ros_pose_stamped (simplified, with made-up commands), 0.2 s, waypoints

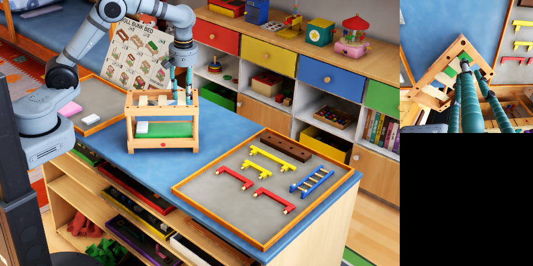R 549 -175 203, 0 1 -100, 71 -70 -1, 43. Base. Camera -576 -1314 1106, 61 57 -55, 69 -73 1
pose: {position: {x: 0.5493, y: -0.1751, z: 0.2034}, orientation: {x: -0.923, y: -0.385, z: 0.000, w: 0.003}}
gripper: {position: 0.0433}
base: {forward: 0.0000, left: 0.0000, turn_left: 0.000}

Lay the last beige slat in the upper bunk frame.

pose: {position: {x: 0.5493, y: -0.1751, z: 0.1984}, orientation: {x: -0.923, y: -0.385, z: 0.000, w: 0.002}}
gripper: {position: 0.0335}
base: {forward: 0.0000, left: 0.0003, turn_left: 0.000}
